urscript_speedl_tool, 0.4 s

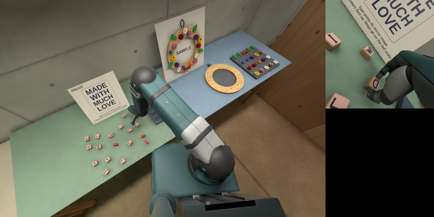R -207 914 454, 5 100 4, -73 1 68, 19, tips 15 23 124, 16 70 126, 7 44 74. Base. Camera 945, 0 87 49, 100 0 0

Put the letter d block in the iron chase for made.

speedl(in_tool([0.002, 0.001, 0.009, 0.00, 0.00, 0.00]), a=5)
rq_move(255)
set_thumb([0.000, 0.010, 0.000])
set_index([0.000, -0.016, 0.000])
set_middle([0.000, 0.000, 0.000])
set_base([0.000, 0.000, 0.000])
